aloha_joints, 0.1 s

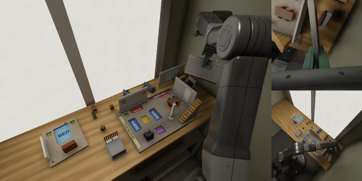R joints 41 44 51 0 86 -64, 482 -453 270, 0 0 -100, 40 -92 0, 8. Torso joints 445. Base. Camera 123 221 731, 60 -38 -70, -55 -84 -2
[0.715, 0.759, 0.890, -0.001, 1.493, -1.125, 0.07, 0.445, 0.000, 0.000, 0.000]

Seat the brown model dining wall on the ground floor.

[0.623, 0.741, 0.905, -0.001, 1.497, -1.321, 0.00, 0.445, 0.000, 0.000, 0.000]
